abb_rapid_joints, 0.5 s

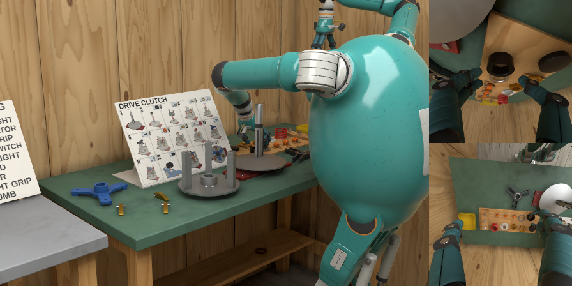R joints 129 98 -96 114 118 -100 -50, 348 -351 378, -1 -1 -100, -1 100 -1, 126, tips 0 -75 146, 12 74 147, -12 74 147. L joints 92 20 -96 68 -73 33 66, 511 -145 56, 10 -55 -83, 99 16 1, 63, tips 0 41 145, 12 -39 147, -12 -39 147. Torso joints 480. Base. Camera -708 1471 604, 64 -72 -26, -75 -66 -1
T_ROB_R: MoveAbsJ [129.1,98.3,-96.3,113.5,117.9,-99.8,-49.7], vmax, fine, tool0;
T_ROB_R: g_MoveTo 126.1;
T_ROB_R: Set_thumb [0.0,-74.9,145.6];
T_ROB_R: Set_index [11.5,73.7,146.7];
T_ROB_R: Set_middle [-11.5,73.7,146.7];
T_ROB_L: MoveAbsJ [92.3,20.4,-96.2,68.4,-72.7,33.2,66.3], vmax, fine, tool0;
T_ROB_L: g_MoveTo 62.7;
T_ROB_L: Set_thumb [0.0,40.6,145.4];
T_ROB_L: Set_index [11.5,-39.3,146.7];
T_ROB_L: Set_middle [-11.5,-39.2,146.8];
Set_torso [480.2];
Set_base [0.0,0.0,0.0];

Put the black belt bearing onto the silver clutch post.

T_ROB_R: Set_index [11.5,73.6,146.8];
T_ROB_R: Set_middle [-11.5,73.6,146.8];
T_ROB_L: MoveAbsJ [89.7,18.7,-96.3,65.4,-72.8,32.4,63.9], vmax, fine, tool0;
T_ROB_L: g_MoveTo 60.9;
T_ROB_L: Set_thumb [0.0,39.8,145.4];
T_ROB_L: Set_index [11.5,-38.3,146.2];
T_ROB_L: Set_middle [-11.5,-38.2,146.3];
Set_base [-0.1,0.1,0.0];
